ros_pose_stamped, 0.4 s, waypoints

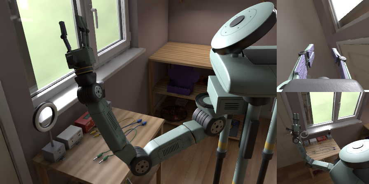R 745 102 1473, 24 -37 90, 96 -3 -27, 55. Base. Camera 456 956 1664, 7 -88 -47, -100 -6 -3
pose: {position: {x: 0.7447, y: 0.1025, z: 1.4729}, orientation: {x: 0.037, y: 0.220, z: -0.718, w: 0.659}}
gripper: {position: 0.0550}
base: {forward: 0.0000, left: 0.0000, turn_left: 0.000}

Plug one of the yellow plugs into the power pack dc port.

pose: {position: {x: 0.7713, y: 0.0784, z: 1.4823}, orientation: {x: -0.099, y: 0.042, z: -0.781, w: 0.616}}
base: {forward: -0.0001, left: -0.0001, turn_left: 0.000}
